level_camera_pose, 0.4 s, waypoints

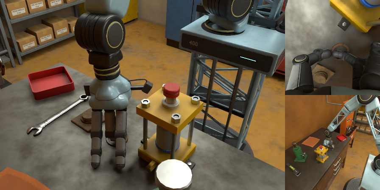R -65 495 519, 9 99 -6, -13 -5 -99, 2, tips 0 -15 156, 30 118 163, 0 10 159, -30 117 164. Base. Camera 1398, 0 58 81, 100 0 0
R484624380509599494487495401002t500500500i500500500m500500500r500500500 B500500500

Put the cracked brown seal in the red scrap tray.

R484623380510599494487495401000t500501500i500491506m500495498r500496503
